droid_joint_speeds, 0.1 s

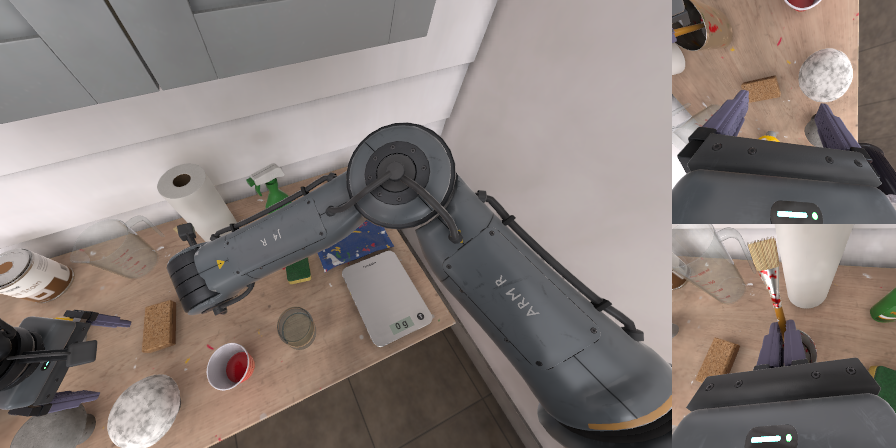R joints 106 -11 -119 86 -48 -29 -13, 570 164 1021, 70 26 -66, 34 -94 -1, 9. L joints 143 59 -135 127 -73 19 -148, 399 313 1102, 7 -4 -100, -87 48 -9, 94. Torso joints 443. Camera 223 -27 1562, 49 -21 -85, -39 -92 0

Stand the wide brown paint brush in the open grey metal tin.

[-0.09, -0.02, -0.06, -0.01, 0.05, -0.08, -0.01, 0.92, 0.00, 0.00, 0.00, 0.00, 0.00, 0.00, 0.00, 0.00, -0.001]
